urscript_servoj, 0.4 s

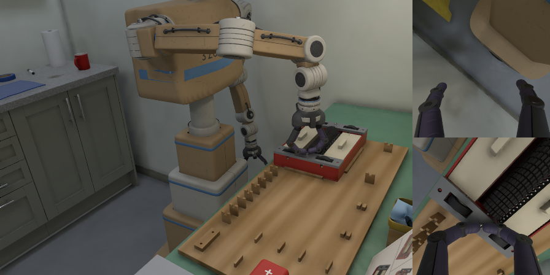R joints 94 2 -112 60 -72 14 113, 463 -131 890, 0 0 -100, 80 60 0, 3, tips 0 -10 130, 0 10 131. L joints -17 12 -16 39 -4 -14 61, 47 333 463, 9 0 -100, -76 -65 -6, 126, tips 0 75 146, 0 -74 147. Torso joints 529. Base. Camera 754 -1031 1409, -53 73 -43, 83 55 -9
servoj([1.6415, 0.0345, -1.9626, 1.0453, -1.2567, 0.2411, 1.9678]) # right
rq_move(249) # right
set_thumb([0.000, -0.010, 0.130]) # right
set_index([0.000, 0.010, 0.131]) # right
servoj([-0.2919, 0.2048, -0.2840, 0.6789, -0.0754, -0.2416, 1.0620]) # left
rq_move(0) # left
set_thumb([0.000, 0.075, 0.146]) # left
set_index([0.000, -0.074, 0.147]) # left
set_torso([0.529])
set_base([0.000, 0.000, 0.0000])

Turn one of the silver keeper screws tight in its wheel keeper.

servoj([1.6011, 0.0453, -1.8783, 1.0131, -1.3167, 0.1758, 2.6056]) # right
rq_move(255) # right
set_thumb([0.000, 0.004, 0.121]) # right
set_index([0.000, -0.012, 0.115]) # right
servoj([-0.2929, 0.2053, -0.2837, 0.6805, -0.0753, -0.2422, 1.0622]) # left
set_base([0.000, 0.000, 0.0003])
